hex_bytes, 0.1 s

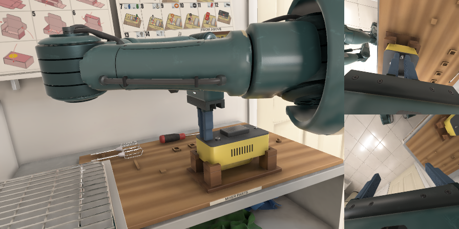R 485 -23 614, 0 100 0, -99 0 16, 110. L 68 197 553, 0 100 0, -32 0 95, 13. Base. Camera 1213, -2 25 97, 100 9 0

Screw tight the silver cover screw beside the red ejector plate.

8008008008008008000008008008007FF8007B4FC4800800800
